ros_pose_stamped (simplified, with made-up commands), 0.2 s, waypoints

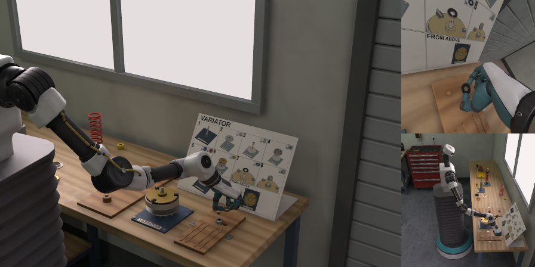R 448 -590 40, 0 0 -100, 55 -84 0, 16, tips 17 21 107, 19 59 108, 7 44 65, -9 41 58, -21 40 53. Base. Camera -1043 -1230 1028, 82 41 -40, 45 -89 0
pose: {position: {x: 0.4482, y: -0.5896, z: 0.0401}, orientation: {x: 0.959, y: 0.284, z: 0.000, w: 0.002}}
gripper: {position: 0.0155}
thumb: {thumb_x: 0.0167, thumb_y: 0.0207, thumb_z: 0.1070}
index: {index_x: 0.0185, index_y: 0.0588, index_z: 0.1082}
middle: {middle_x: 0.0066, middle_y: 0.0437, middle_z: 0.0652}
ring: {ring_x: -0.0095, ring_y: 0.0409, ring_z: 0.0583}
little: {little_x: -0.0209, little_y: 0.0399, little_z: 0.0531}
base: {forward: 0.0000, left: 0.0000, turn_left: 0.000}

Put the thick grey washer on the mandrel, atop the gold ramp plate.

pose: {position: {x: 0.4346, y: -0.5519, z: 0.0724}, orientation: {x: 0.941, y: 0.338, z: 0.000, w: 0.001}}
gripper: {position: 0.0010}
thumb: {thumb_x: 0.0165, thumb_y: 0.0231, thumb_z: 0.1055}
index: {index_x: 0.0187, index_y: 0.0548, index_z: 0.1059}
middle: {middle_x: 0.0066, middle_y: 0.0446, middle_z: 0.0643}
ring: {ring_x: -0.0095, ring_y: 0.0412, ring_z: 0.0578}
little: {little_x: -0.0209, little_y: 0.0408, little_z: 0.0522}
